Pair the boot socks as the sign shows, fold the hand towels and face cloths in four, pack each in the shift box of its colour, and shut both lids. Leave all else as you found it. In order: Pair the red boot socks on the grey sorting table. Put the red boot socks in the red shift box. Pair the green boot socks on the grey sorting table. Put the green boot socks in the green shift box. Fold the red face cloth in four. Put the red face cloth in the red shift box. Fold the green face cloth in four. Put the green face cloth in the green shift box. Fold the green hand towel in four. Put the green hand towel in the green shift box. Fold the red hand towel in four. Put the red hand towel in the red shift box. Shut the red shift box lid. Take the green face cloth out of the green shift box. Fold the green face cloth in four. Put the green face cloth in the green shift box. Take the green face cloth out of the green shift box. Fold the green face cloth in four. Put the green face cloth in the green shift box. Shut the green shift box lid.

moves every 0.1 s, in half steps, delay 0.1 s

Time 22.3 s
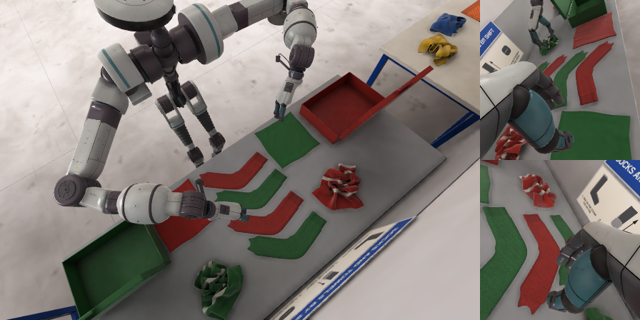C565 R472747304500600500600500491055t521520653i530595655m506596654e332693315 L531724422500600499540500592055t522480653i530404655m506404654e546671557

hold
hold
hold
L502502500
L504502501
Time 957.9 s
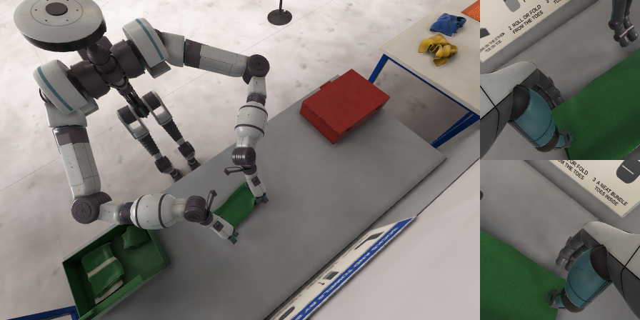C565 R463780293503600504575500434048t522523653i530592655m506593654e325727308 L496781335496600497440499580049t522477653i530408655m506408654e501707471

R504500497497500496500 L504498497495500495500
R504500497497500496500 L503500496
R503500496497500496500 L503500496496500497500
R503498494497500496500 L505498495494500497500
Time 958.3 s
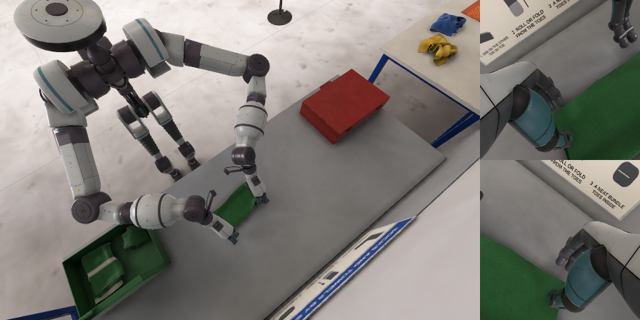C565 R464780293507600502575496434048t522523653i530592655m506593654e324728309 L497781334498600494441503580049t522477653i530408655m506408654e501707471

R503500496496500497500 L503500496494500497500
R502500498 L502500498
hold
hold
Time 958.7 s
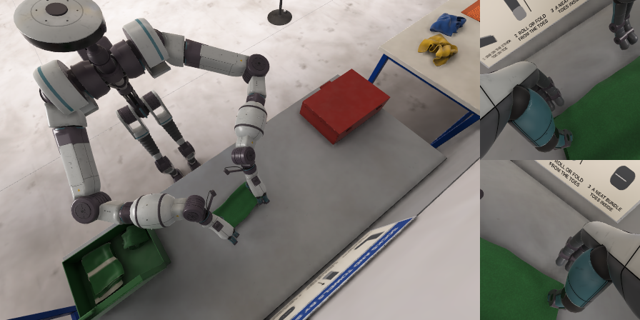C565 R465780292508600500575494434048t522523653i530592655m506593654e324728309 L497780333500600491441507580049t522477653i530408655m506408654e501708472

hold
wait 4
R498488500 L500492500500504498500
R494476501498496502500e493482489 L502482502503506496500
R488464500498490502500e488472482 L507470505503512496500
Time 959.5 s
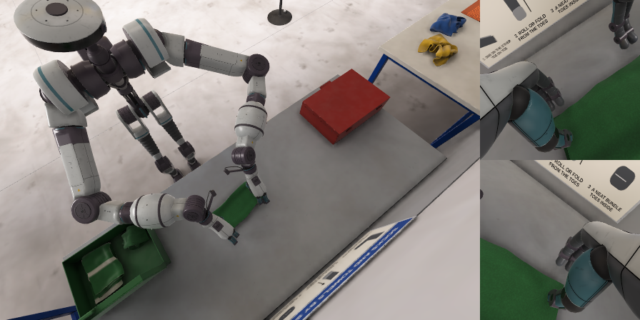C565 R465778292508600500575494434048t522524653i530592655m506593654e323727308 L497780333500600492442507581049t522477653i530408655m506408654e501707472

R481460504497484504500 L511464509503516496500
R475458503499480504500 L512466516502520498500
R471460506499476504500 L514470520502522498500
R469470504499478504500 L515476522500520498500
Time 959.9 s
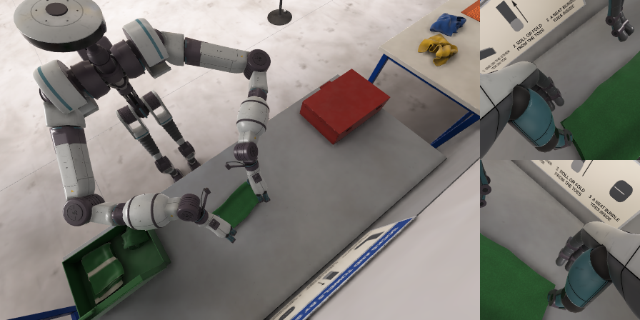C565 R460770292506600498583494444048t522524653i530592655m506593654e318721304 L500772336502600493453507588049t522477653i530408655m506408654e503701477

R471476506499480504500 L513482522500516498500
R477484505500486502500 L512486518502510498500
R483490504500490502500 L509490511502508500500
R490496501 L503498506
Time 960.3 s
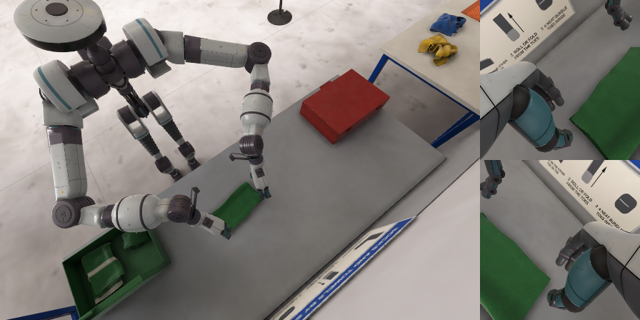C565 R454765294504600498589495455048t522524653i530592655m506593654e312718302 L502768340503600494463507593049t522477653i530408655m506408654e504698481

hold
hold
hold
R505500507500492500500t500498500i500502500m500502500 L503494504500506500500
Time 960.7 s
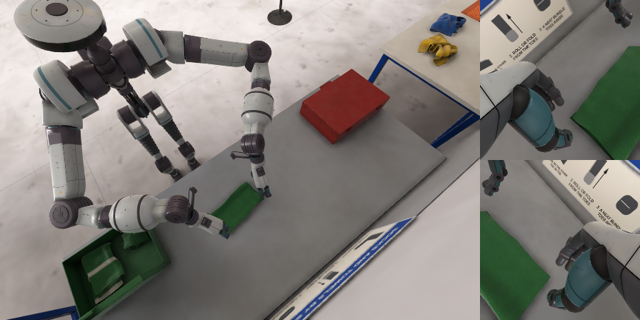C565 R453765294504600498590496457048t522524653i530592655m506593654e312717302 L503769341503600494464507593049t522477653i530408655m506408654e504698482

R512500516500484500500t500495500i500505500m500505500 L509490509498512500500
R519500523500476500500t500494500i500506500m500505500 L514486516498516500500
R522500529502468500500i500504500m500504500e515486496 L516484518498520500500
R522500529502466500500 L520480519498522500500
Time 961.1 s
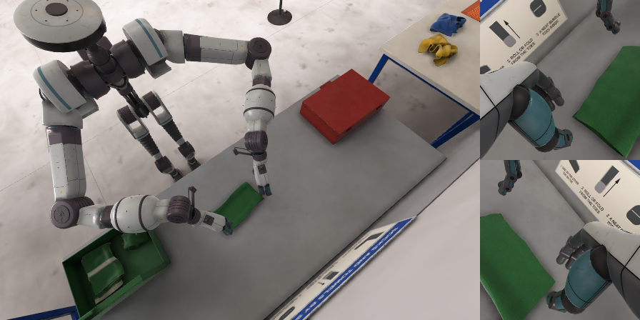C565 R457765298503600499596496473059t522518653i530598655m506598654e314716301 L505766343503600492475508596049t522477653i530408655m506408654e504695486

R522500529500466498500 L520478519498524502500
R520504529500466500500 L518478518498524502500e503474521
R521502527502466500500 L518478518498522502500
R521500527502466500500 L518478518500522502500
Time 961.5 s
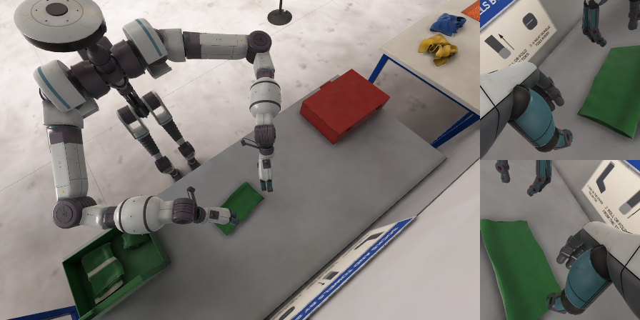C565 R461765305504600500600496498060t521518653i530598655m506598654e319714301 L509761347501600490492510599049t522477653i530408655m506408654e505690491

R521504527502466500500 L519478521500524500500
R521504527502466500500 L519476521498524500500
R520506529500466500500e531496506 L519478521498524502500
R519508527500466500500e533496506 L520478519500524502500
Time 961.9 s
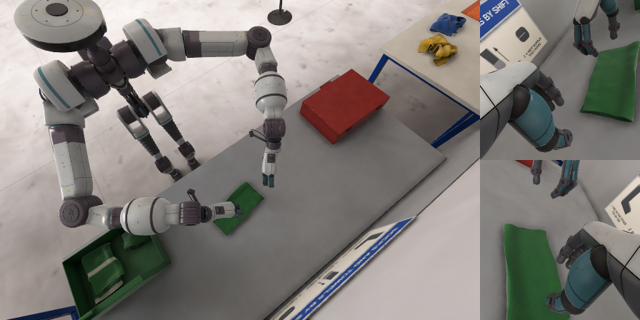C565 R466766311503600501597497524060t521518653i530598655m506598654e326714302 L513756352500599489509511599049t522477653i530408655m506408654e504688494

R519510527500466500500 L522478519500526502500
R517514524502466500500 L520478519500526502500
R519516525500466500500 L522476519500526502500
R517520524500466502500 L522474519498524502500
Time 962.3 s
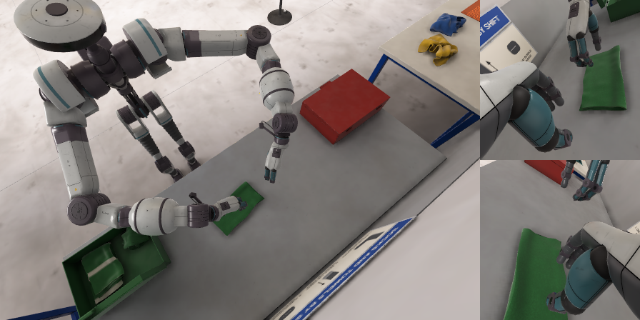C565 R469769316503600501588497548060t521518653i530598655m506598654e334715305 L517751356497599488528512595049t522477653i530408655m506408654e504688495

R515522526500466502500 L520474519498524502500
R513520522500470502500 L520478519500522502500
R512518518500474502500 L518480515500520500500
R510514513500480500500 L513486510500516500500
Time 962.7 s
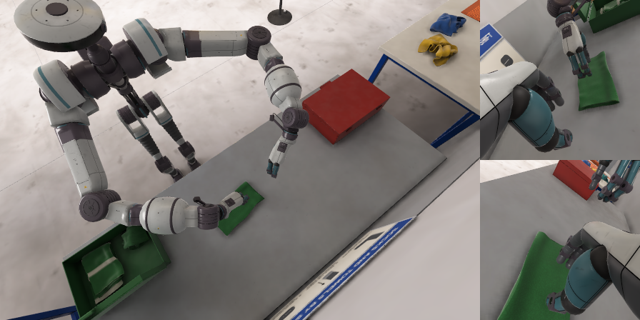C565 R472773321502600502574498567060t521518653i530598655m506598654e343717309 L521746360494599487543514589049t522477653i530408655m506408654e504688494

R507510509500488500500 L507488507500510500500
R503506504500494500500 L503494504
R500502502
hold
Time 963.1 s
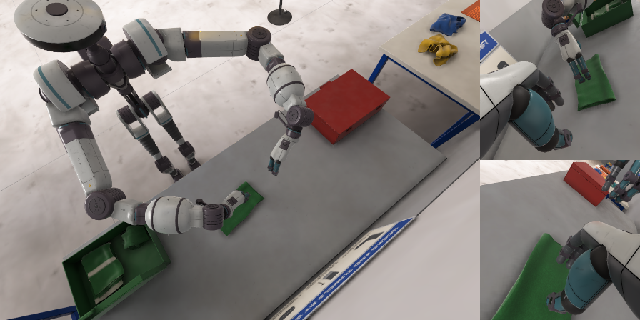C565 R473775322502600502570498571060t521518653i530598655m506598654e345718310 L522744361494599487547514587049t522477653i530408655m506408654e504688493

hold
R500510498e502496500
R498520498500500502500
R498524500
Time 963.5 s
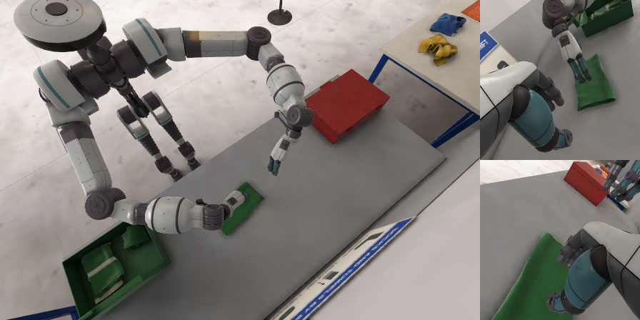C565 R473776322501600502570498571060t521518653i530598655m506598654e345717310 L522744360494599487547514587049t522477653i530408655m506408654e504687493

R498526500
R500524498 L500500500500502500500
R500522498
R500514500
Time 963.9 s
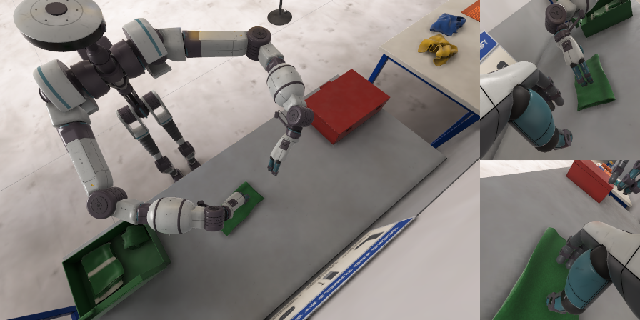C565 R473782322501600502570498571060t521518653i530598655m506598654e346720312 L522744360494599488548514587049t522477653i530408655m506408654e504688493

hold
L500500500
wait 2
R500504500
R500508500
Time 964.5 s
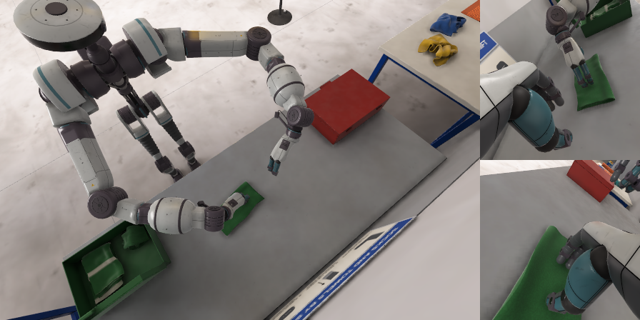C565 R473782322501600501570498571060t521518653i530598655m506598654e346720312 L522744361494599488548514587049t522477653i530408655m506408654e504688493

R500508500
R500508500
R500508500
R500510500
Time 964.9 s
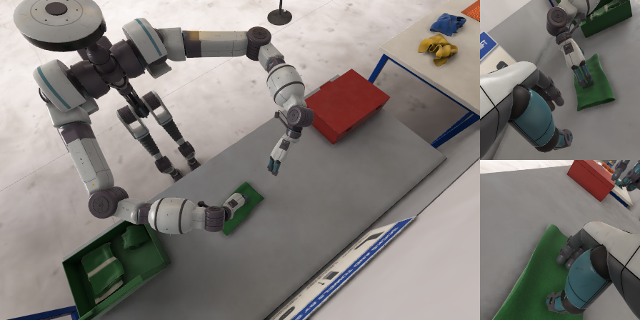C565 R473784322501600501570498571060t521517653i530598655m506598654e346721312 L522744361494599488548514587049t522477653i530408655m506408654e504688493

hold
R498508500t500501501
hold
Rm500500501
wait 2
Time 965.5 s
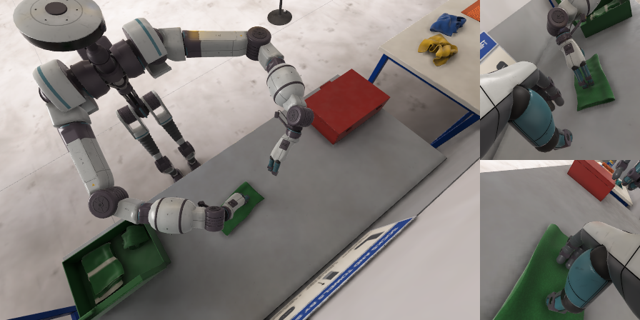C565 R473784322501600501570499571060t521518654i530598655m506598655e346721312 L522744361494599488548514587049t522477653i530408655m506408654e504688493

Rt500504500i500497500m500497500
Rt500505500i500495500m500495500
Rm500495500
R500508500t500505500i500495500m500495500
Rt500505500i500495500m500495500
Ri500495500m500495500
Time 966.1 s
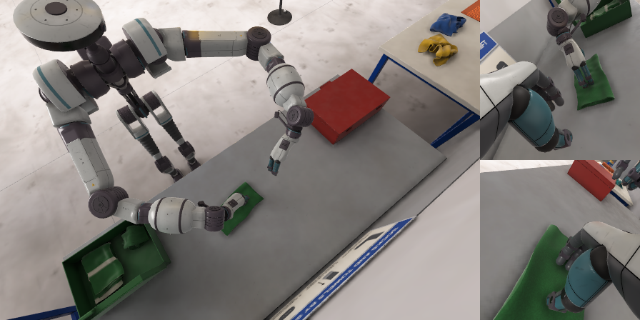C565 R473784322501600501570499571053t521519654i530592655m506593655e346721312 L522744361494599488548514587049t522477653i530408655m506408654e504688493

Rt500506500i500495500m500494500
Ri500495500m500494500
Rt500507499i500495500m500494500
Rt501507499i500495500m500494500
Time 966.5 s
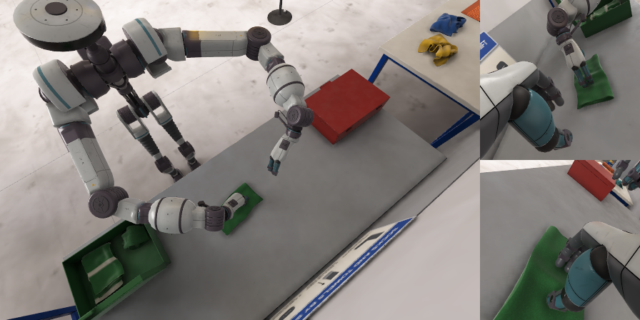C565 R473784322501600501570499571047t521520654i530588655m506588655e346721312 L522744361494599488548514587049t522477653i530408655m506408654e504688493

Rt501507500i500494500m500494500
Rt501506500i500494500m500494500
Rt500506500i500494500m500494500
R498508498t500508500i500494500m500494500
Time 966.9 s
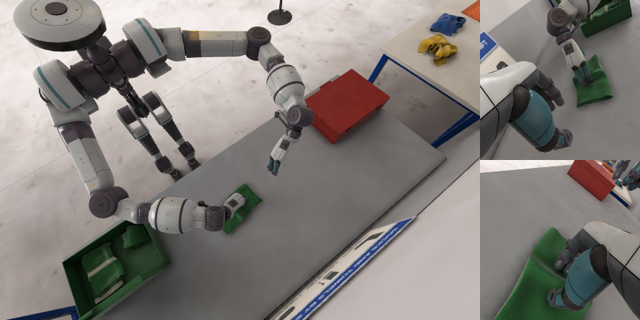C565 R473784322501600501570498571037t521525654i530582655m506582655e346721312 L522744361494599488548514587049t522477653i530408655m506408654e504688493

Ri500493499m500494499
Rt500508499i500493499m500494499
Rt500508499i500493499m500494499
Rt500508499i500495500m500495500
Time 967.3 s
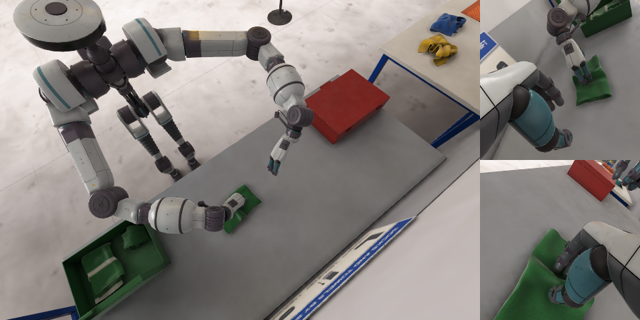C565 R473784322501600501570498571024t521530654i530575655m506575654e346721312 L522744361494599488548514587049t522477653i530408655m506408654e504688493

R500508500t500502500i500495500m500495500
Ri500495500m500495500
Ri500494500m500494500
Ri500494500m500494500
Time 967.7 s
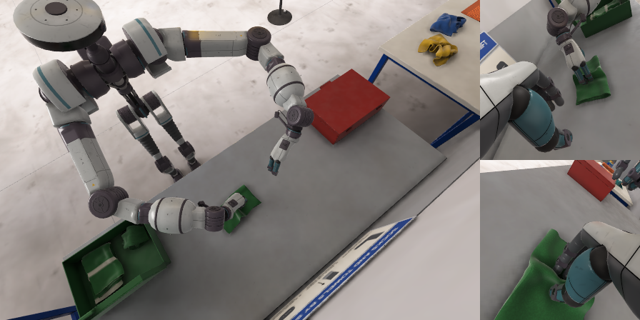C565 R473784322501600501570498571018t521532654i530570655m506570655e346721312 L522744361494599488548514587049t522477653i530408655m506408654e504688493

R498510498i500493499m500494499
Ri500492499m500494499
Rm500494500
R498508498t501512498i500494498m500498499
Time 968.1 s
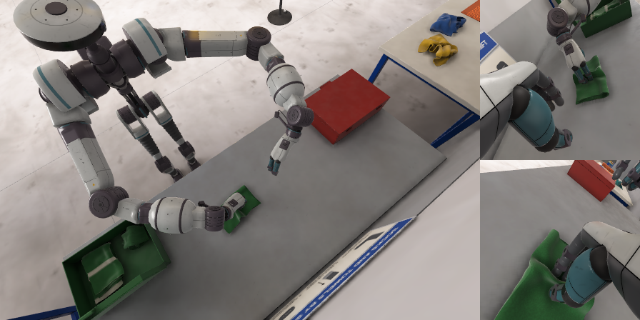C565 R473784322501600501570498571013t521531654i530565656m505565655e346721313 L522744361494599487548514587049t522477653i530408655m506408654e504688493

Rt502525494i499487494m501494496
Rt504536489i499481491m501490494
Rt504536488i499482491m501490495
R500508500i499482491m501491496
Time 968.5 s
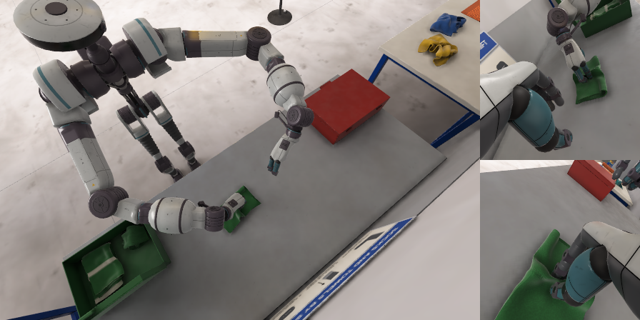C565 R473784322501600501570498571003t520536653i528558653m506561653e346721312 L522744360494599488548514587049t522477653i530408655m506408654e504688493

Rt505535488m501491496
Rt505534488m501490496
Ri498479490m501489495
Rt504534487
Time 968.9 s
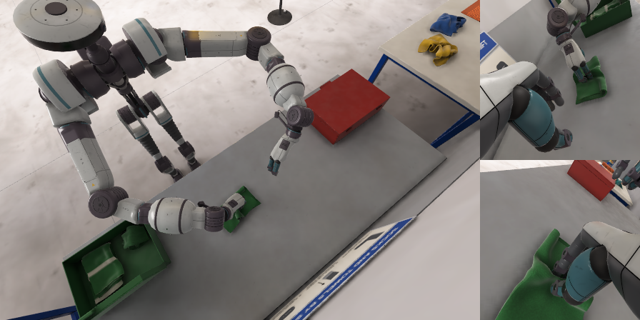C565 R473784322501600501570499571002t521538653i531561654m506561654e346721312 L522744361494599488548514587049t522477653i530408655m506408654e504688493

R500506502
R500500502
R500490500
R502480500
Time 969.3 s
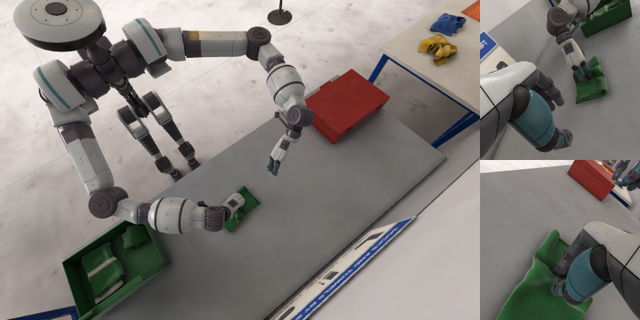C565 R473782322501600501570499571002t521538653i530561654m506561654e346721312 L522745360494599488548514587049t522477653i530408655m506408654e504688493

R502472502t504534488
R500470502
R500472502
R500472500t504535487m501489494
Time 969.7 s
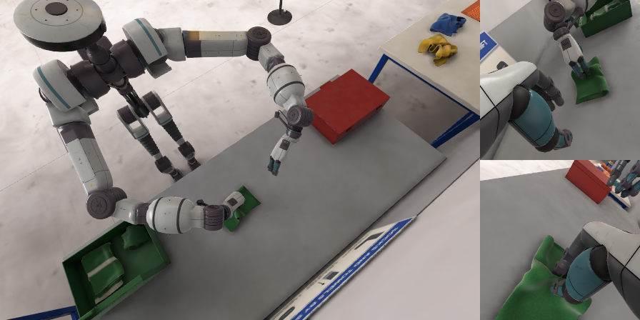C565 R473777322501600501570498571002t521539653i530561654m506561654e345719311 L522744361494599487548514587049t522477653i530408655m506408654e504688493

R500474500
R502476500
R502480500
R500486500
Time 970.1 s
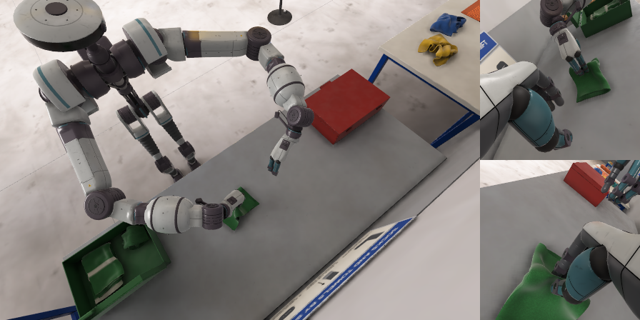C565 R473772322501600501570498571002t521539653i530561654m508562654e345717310 L522744360494599488548514587049t522477653i530408655m506408654e504688493

R500492500
hold
hold
hold
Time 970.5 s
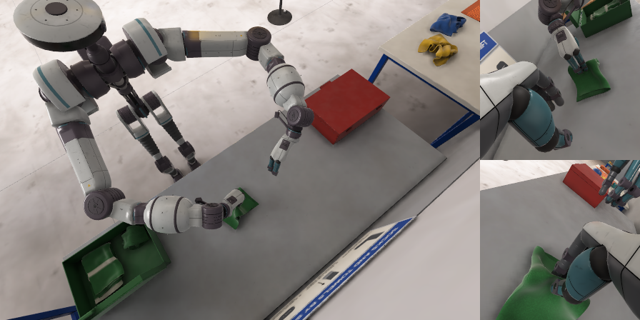C565 R473771322501600501570498571002t521539653i530561654m508562654e345716310 L522744360494599488548514587049t522477653i530408655m506408654e504688493

hold
R498492500
R500482500
R500472498500502500500e497482490
R500466500500504500500
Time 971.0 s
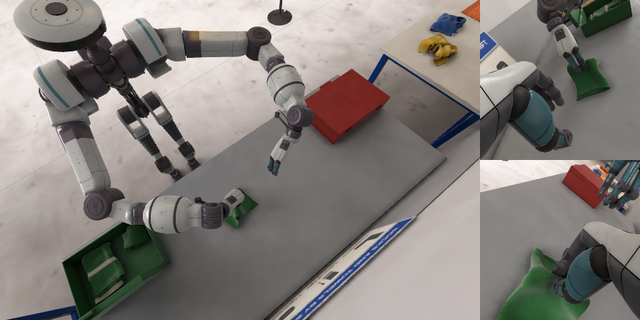C565 R473767322501600502571498571002t521539653i530561654m508562654e345714309 L522744360494599488548514587049t522477653i530408655m506408654e504688493

R502464498
R502464498500502500500
R504464497500502500500
R504464497500504500500
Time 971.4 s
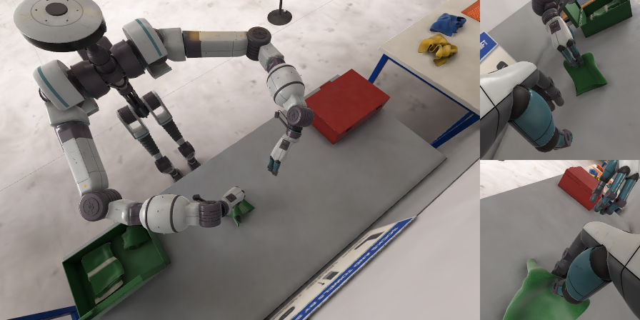C565 R473759322501600501572498569002t521539653i530561654m508562654e345711307 L522744360494599488548514587049t522477653i530408655m506408654e504688493

R506464497500504500500
R509466493500506500500
R511466491502506498500
R513468490502506498500e507480495
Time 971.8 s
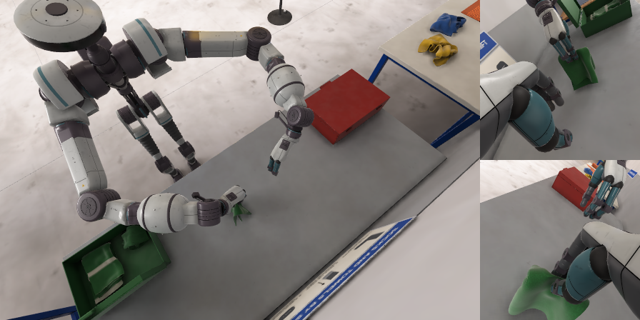C565 R475752320502600502575497566002t521539653i530561654m508562655e346708306 L522744361494599488548514587049t522477653i530408655m506408654e504688493

R516470488500506500500
R520470488500506500500
R520472488500506498500
R520474486500506498500
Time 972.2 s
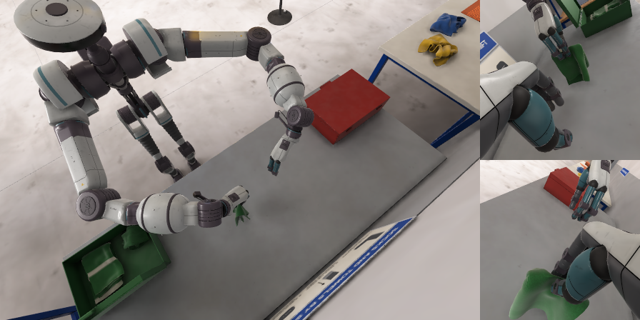C565 R480745317503600502578497562002t521539653i530561654m508562655e349704306 L522744361494599488548514587049t522477653i530408655m506408654e504688493

R520478488500506498500
R519482490500506498500
R515486492500504498500
R511490493500502498500
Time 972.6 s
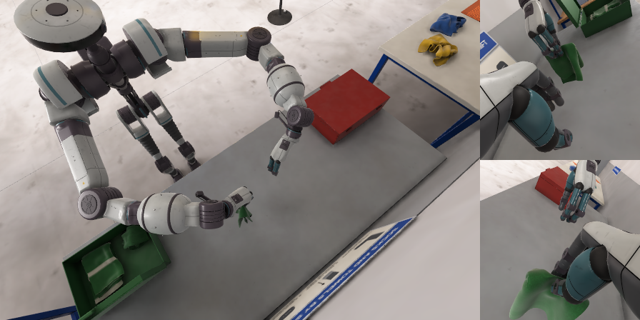C565 R484741316504600503580495560002t520539653i530561654m508562655e352702307 L522744360494599488548514587049t522477653i530408655m506408654e504688493

hold
hold
hold
hold
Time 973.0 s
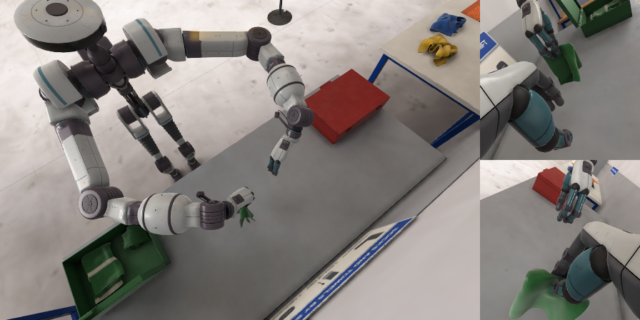C565 R484741315504600503580495560002t520539653i530561654m508562655e352701307 L522744360494599488548514587049t522477653i530408655m506408654e504688493

hold
hold
hold
hold
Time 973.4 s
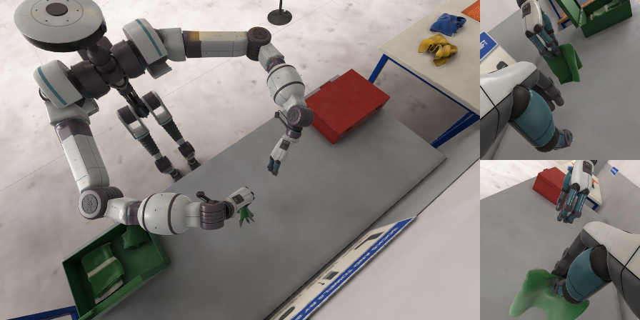C565 R484741315504600503580495560002t520539653i530561654m508562655e352701307 L522744360494599488548514587049t522477653i530408655m506408654e504688493

hold
hold
hold
hold
